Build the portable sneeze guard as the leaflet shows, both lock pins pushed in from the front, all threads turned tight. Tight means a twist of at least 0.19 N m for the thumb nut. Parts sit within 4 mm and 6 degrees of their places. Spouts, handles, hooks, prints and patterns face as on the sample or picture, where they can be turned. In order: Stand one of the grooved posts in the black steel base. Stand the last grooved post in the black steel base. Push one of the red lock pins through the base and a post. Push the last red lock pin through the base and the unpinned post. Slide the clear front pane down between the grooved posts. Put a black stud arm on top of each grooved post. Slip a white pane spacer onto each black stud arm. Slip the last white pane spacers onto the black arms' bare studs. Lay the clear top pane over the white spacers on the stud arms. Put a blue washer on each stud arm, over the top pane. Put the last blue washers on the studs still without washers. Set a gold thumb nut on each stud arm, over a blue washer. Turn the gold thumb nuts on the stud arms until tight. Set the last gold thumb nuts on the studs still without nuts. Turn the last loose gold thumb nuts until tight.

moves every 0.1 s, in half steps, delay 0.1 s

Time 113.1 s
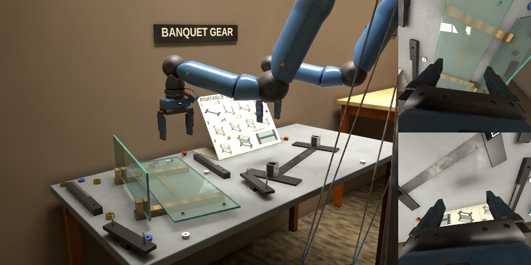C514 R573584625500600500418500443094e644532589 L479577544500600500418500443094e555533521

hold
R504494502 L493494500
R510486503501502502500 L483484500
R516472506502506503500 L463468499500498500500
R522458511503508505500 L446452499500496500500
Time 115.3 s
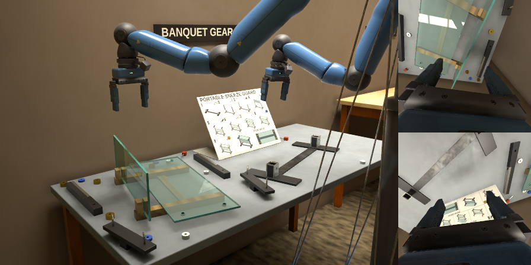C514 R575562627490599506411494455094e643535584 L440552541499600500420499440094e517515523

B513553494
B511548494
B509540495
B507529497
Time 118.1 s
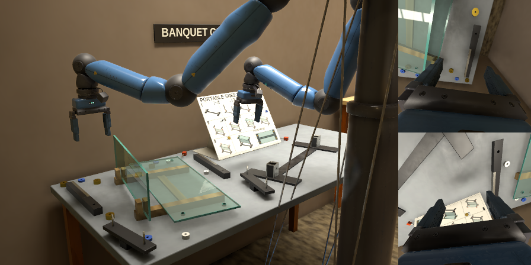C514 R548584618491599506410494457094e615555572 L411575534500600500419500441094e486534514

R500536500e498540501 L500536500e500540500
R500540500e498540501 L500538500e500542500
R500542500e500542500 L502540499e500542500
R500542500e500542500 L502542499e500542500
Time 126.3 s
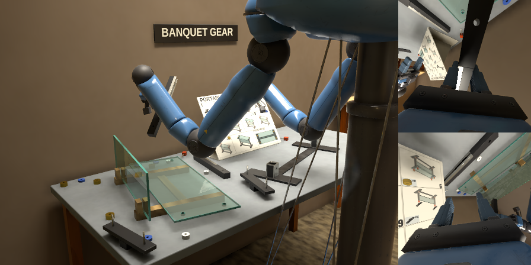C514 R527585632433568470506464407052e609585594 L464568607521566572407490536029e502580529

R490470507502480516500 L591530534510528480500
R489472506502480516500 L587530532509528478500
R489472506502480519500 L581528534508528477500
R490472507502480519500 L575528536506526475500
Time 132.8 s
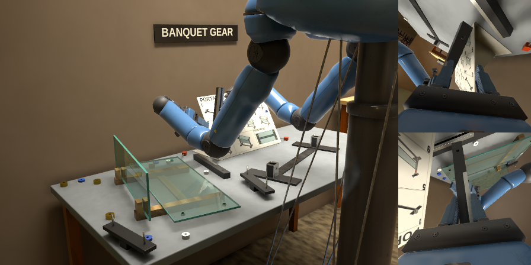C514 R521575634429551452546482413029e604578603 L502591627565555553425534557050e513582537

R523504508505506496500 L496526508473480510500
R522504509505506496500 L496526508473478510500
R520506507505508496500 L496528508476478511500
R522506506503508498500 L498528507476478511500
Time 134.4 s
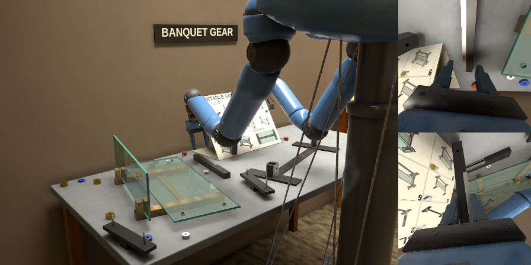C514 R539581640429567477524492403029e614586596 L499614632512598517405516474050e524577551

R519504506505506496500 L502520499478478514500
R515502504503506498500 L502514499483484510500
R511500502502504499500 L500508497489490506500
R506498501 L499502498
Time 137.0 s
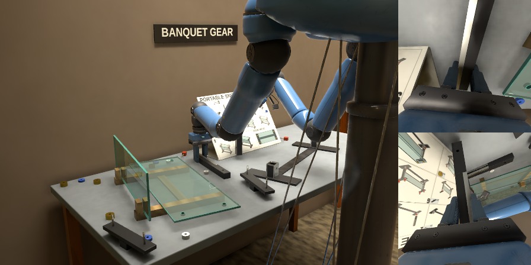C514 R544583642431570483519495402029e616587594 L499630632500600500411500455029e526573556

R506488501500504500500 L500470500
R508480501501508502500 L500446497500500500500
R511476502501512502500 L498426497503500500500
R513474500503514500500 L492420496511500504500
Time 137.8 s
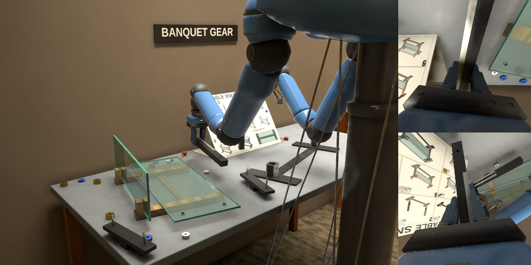C514 R547577643429570493506496400029e617588594 L497610631495599512411501455029e526577552

R512474503501512502500 L479422488527498512500
R514472502502512499500 L479422488528498514500
R514472502503514500500 L479422486527496512500
R511472502501514502500 L479422486527496512500
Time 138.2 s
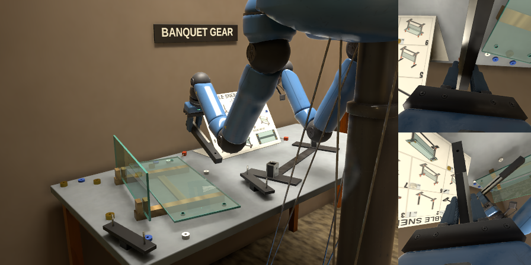C514 R550571644429571502495497400029e617587594 L491591628483591536412502453029e527582546

R512474503501514502500 L479422486528498514500
R514474502501512502500 L481422484528498514500
R513476500501512502500 L482424483526498511500
R508480501501510502500 L486440488520498507500
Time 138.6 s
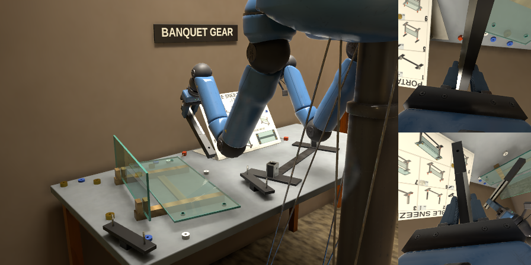C514 R553566645430570510484498401029e617587595 L486574625473579555412503452029e526584542

R506486501501506502500 L491460492514498505500
R504492499 L496480495505498504500
hold
hold
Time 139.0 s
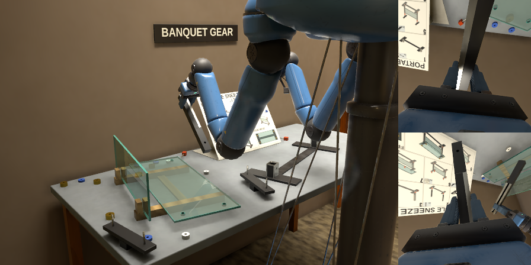C514 R554563645430570514479499402029e617587596 L484565624468571563413505451029e525585540

hold
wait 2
R500498497
L502498496
R500496497
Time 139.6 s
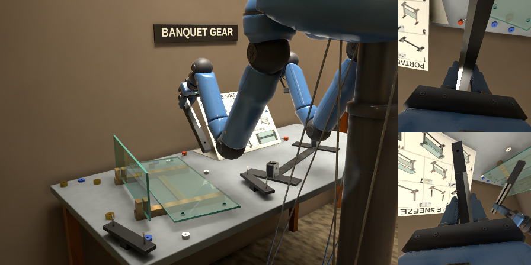C514 R554563645430570514479499402029e617587595 L484565624468571563413504451029e526585540

hold
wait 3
B497496502
B494490505
B491485507
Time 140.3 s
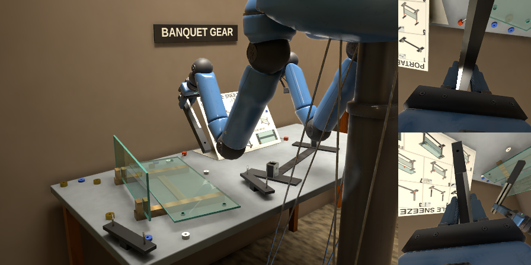C514 R554563645430570514479499402029e617587595 L484565623468571563413504451029e526585540

B488480508
B485476510
B483472512
B481468514
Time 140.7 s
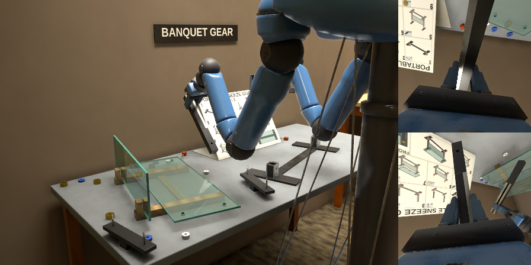C514 R560563644430570512482499402029e625587596 L491565620466571562414504449029e535585538

B479464516
B477461517
B476459518
B474456519
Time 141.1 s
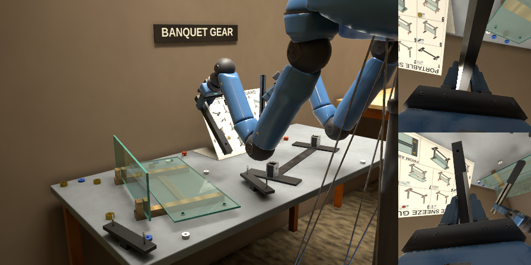C514 R570563643429570509486499401029e639587598 L502565616464571561417504445029e552585536

B473454520
B472453521
B472452521
B472451521
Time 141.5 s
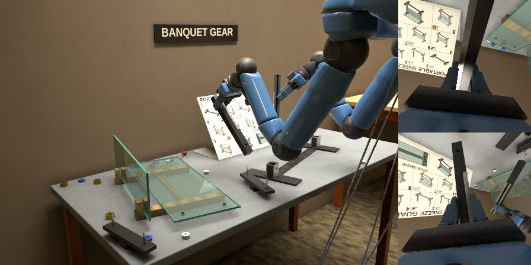C514 R588563642429570504493499400029e657587601 L521565611460571558420504440029e574585534

B472451521
B472452521
B473454521
B474456520
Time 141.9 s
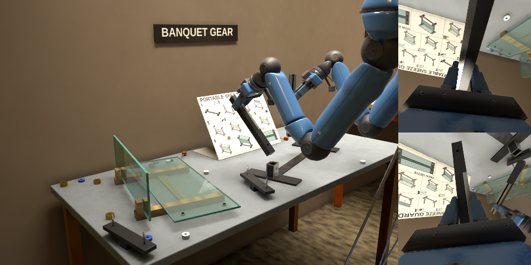C514 R604563642429570500499499400029e676587606 L540565607456571555425504434029e597585534

B475457519
B476460517
B478463516
B481467515
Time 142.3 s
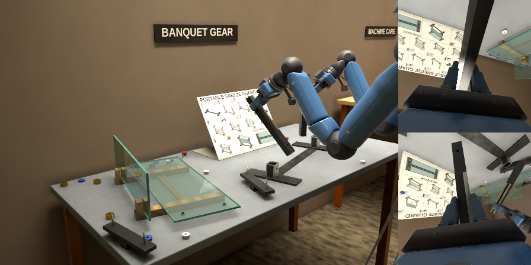C514 R618563643429570496505499400029e692587612 L556565604453571553429504430029e618585535

B483471513
R497498499 B485475511
B487479509
B490484507
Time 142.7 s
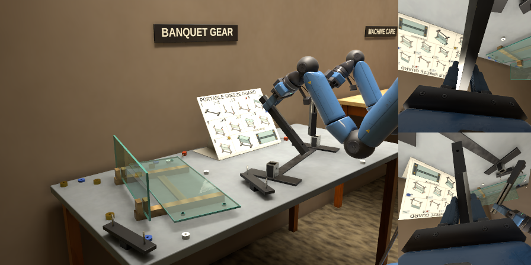C514 R628563645429570493509499400029e703587616 L568565603450571551432504427029e633585536

B493489505
B496494503
hold
hold
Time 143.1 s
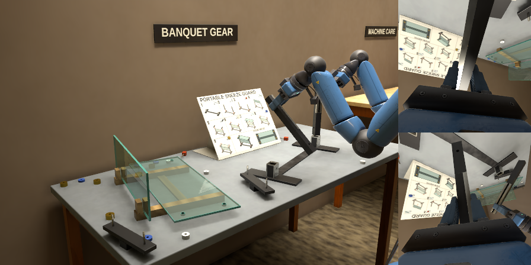C514 R633563645429570491511499401029e708587618 L573565603450570550433504426029e639585537

hold
hold
hold
R507498508500506500500 L502492493503500503500
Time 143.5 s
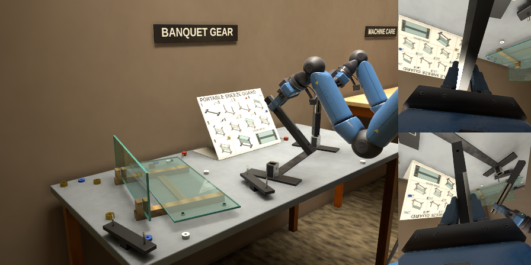C514 R632563645429570491511499401029e707587618 L572565602450571550433504426029e638585536

R508500518500512500500 L497486486508498510500
R512502530503522501500 L495480479513496519500
R515502539503530501500 L492472471518496523500
R517504545502534499500 L493468467522496526500
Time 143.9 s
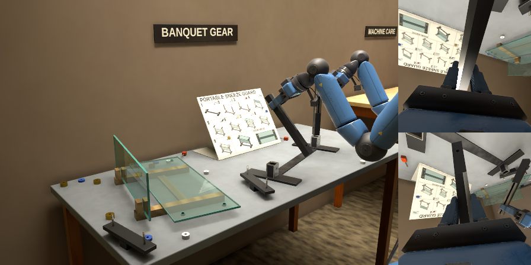C514 R633564648429570496504499400029e709587617 L572563601445565553433504426029e641587533

R518506547502534499500 L495466466520496529500
R517504545501534502500 L497468465520494529500
R517500543501534502500 L496468463520494527500
R516500541501534502500 L496472463520496527500
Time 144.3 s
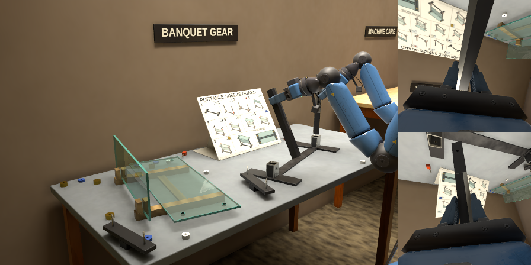C514 R637566660431570518475500403029e711589616 L570556593430539560436501424029e650593522

R515502539499534503500 L494478464522496528500
R517506538498532501500 L494490464520494529500
R517512537500530500500 L497500467517494526500
R514512529501524502500 L497506473515496518500
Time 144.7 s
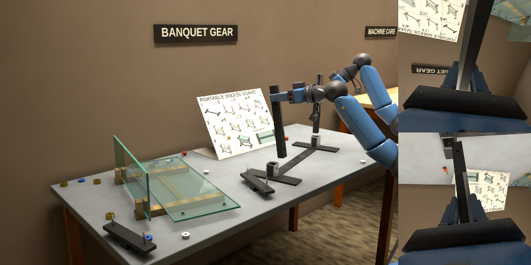C514 R640567669438570534452499413029e711589615 L568552585422513561438500421029e661597511

R511508520500516500500 L499506484510498511500
R505502509500508500500 L501502491
L501498496501500502500
hold
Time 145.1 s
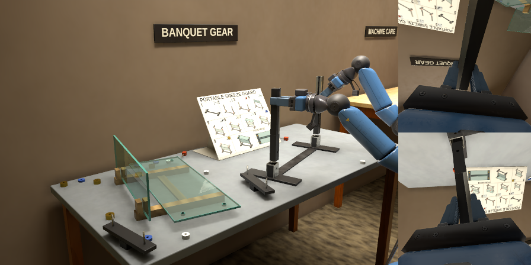C514 R642569674443571542440500420029e712590614 L568554581420501560440500420029e668598506

L502496499
L502498499501500502500
R502496499
hold
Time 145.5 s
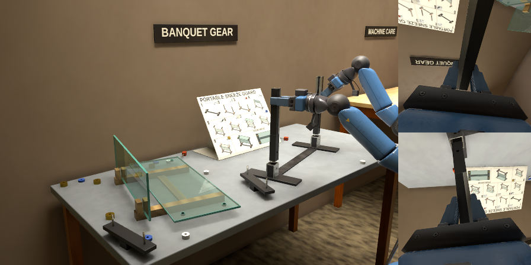C514 R642570674443570542440499420029e712590613 L568554581420500560440499420029e668598506

R503496501 L502496499
hold
hold
hold
R499500498503502501500 L499502498503500501500
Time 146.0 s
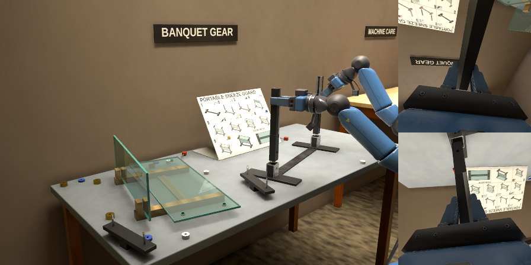C514 R642570674443570542440499420029e712590614 L568554581420500560440499420029e668598506

R499504496 L497506497504498501500
R499506496502502499500 L497508497
R499506498 L499510496
R501510497 L499512496
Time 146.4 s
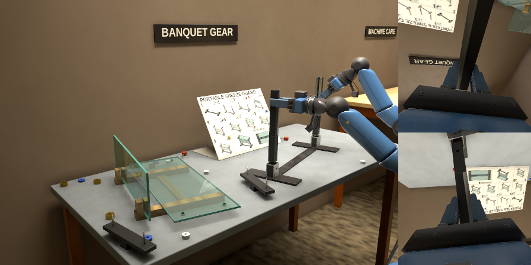C514 R642571674444570544439500421029e713590612 L567555581420499560440501420029e669598505

R501514497 L501512497
R502514499 L502514499
R502510499 L502512499
R502506499 L500506500
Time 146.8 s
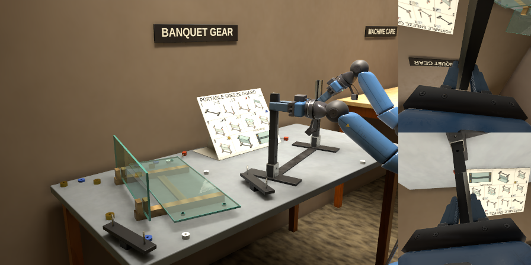C514 R642574674444570543439501421029e714591611 L567558581420499559441501420029e670598504

hold
hold
L502496499
hold
R502502499 L502502499
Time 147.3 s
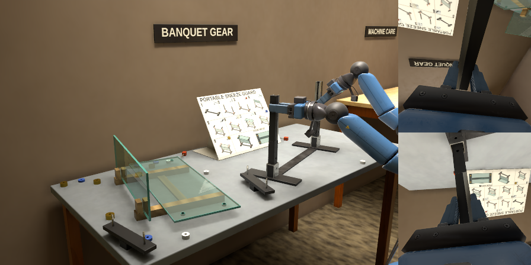C514 R642575674444570544439500421029e715592610 L567560581420500560440501420029e671598504

R502510499 L502510499
R502518499 L502518499
R502522499 L500524500
R500524500 L500526500
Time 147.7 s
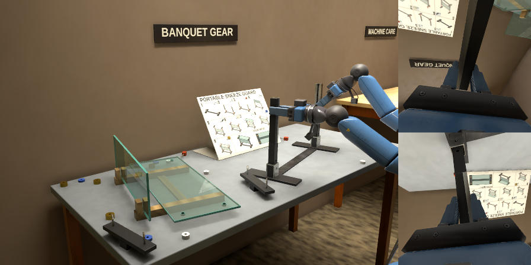C514 R642579674444570544439500421029e716593609 L567564581420499560440501420029e672598503

R500524500 L499524498
R502518499 L499518498
R502512499 L500512500
R502508499 L502508499
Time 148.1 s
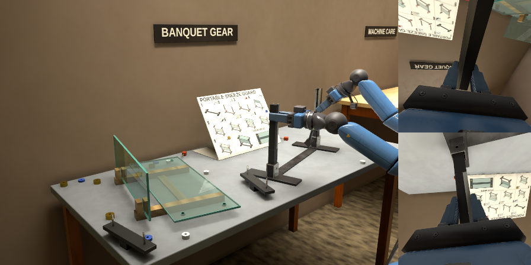C514 R642584674444570544439500421029e719594606 L567569581420499560440501420029e674598501

R500506500500502500519 L502506499500500500518
hold
hold
hold
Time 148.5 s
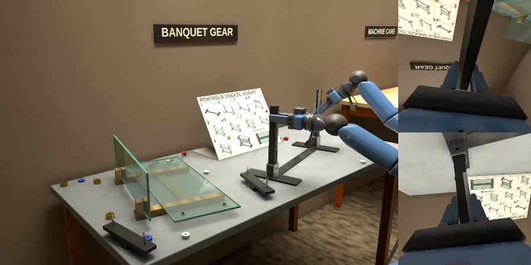C514 R642585674444570544438500421029e720594605 L567570581420499560440501420029e674598501

L500502500
R502500499
hold
hold
